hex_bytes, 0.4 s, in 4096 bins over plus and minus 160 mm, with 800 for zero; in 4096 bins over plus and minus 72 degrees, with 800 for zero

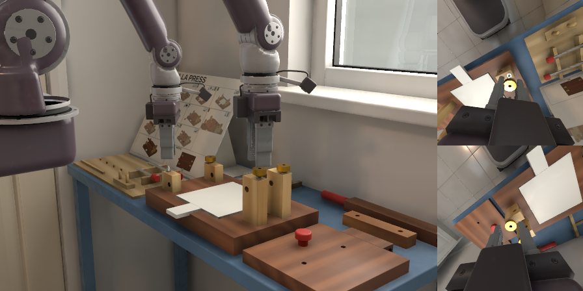R 73 237 875, 0 100 0, -22 0 97, 36. L -118 283 1093, 0 100 1, 2 -1 100, 26. Base. Camera 409, 0 24 97, 100 1 0

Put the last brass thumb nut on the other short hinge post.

8008008008008008009CC80E7E58F280F8007FFFFF800800800
